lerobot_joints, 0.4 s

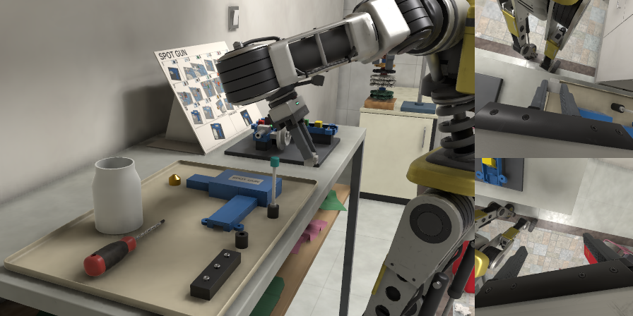R joints 108 78 -94 126 101 -99 4, 330 -309 221, 0 0 -100, 71 -71 0, 110. L joints 55 65 -72 128 99 -92 -99, 230 209 80, -46 -17 -87, -35 94 0, 25. Torso joints 465. Base. Camera -328 1050 391, 64 -70 -31, -74 -68 1
{"right_j1.pos": 107.7, "right_j2.pos": 78.1, "right_j3.pos": -94.0, "right_j4.pos": 126.1, "right_j5.pos": 100.8, "right_j6.pos": -98.7, "right_j7.pos": 3.8, "right_grip.pos": 100, "left_j1.pos": 54.6, "left_j2.pos": 65.3, "left_j3.pos": -71.9, "left_j4.pos": 127.8, "left_j5.pos": 98.9, "left_j6.pos": -92.2, "left_j7.pos": -98.9, "left_grip.pos": 23, "t1.pos": 465.5, "forward.pos": 0.0, "left.pos": 0.0, "turn_left.pos": 0.0}

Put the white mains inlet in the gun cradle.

{"right_j1.pos": 107.7, "right_j2.pos": 78.1, "right_j3.pos": -94.0, "right_j4.pos": 126.1, "right_j5.pos": 100.8, "right_j6.pos": -98.7, "right_j7.pos": 3.8, "right_grip.pos": 100, "left_j1.pos": 61.7, "left_j2.pos": 41.8, "left_j3.pos": -71.0, "left_j4.pos": 117.9, "left_j5.pos": 101.0, "left_j6.pos": -97.1, "left_j7.pos": -84.0, "left_grip.pos": 18, "t1.pos": 465.7, "forward.pos": 0.1, "left.pos": -0.1, "turn_left.pos": 0.0}
